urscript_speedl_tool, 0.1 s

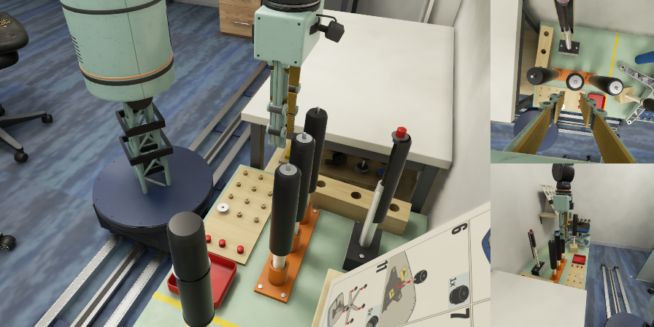R 73 437 614, 0 100 0, -39 0 -92, 42. Base. Camera 799, 0 65 76, 100 0 0

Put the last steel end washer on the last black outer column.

speedl(in_tool([-0.125, -0.028, 0.189, 0.00, 0.00, 0.00]), a=5)
rq_move(194)
set_base([0.000, 0.000, 0.00])
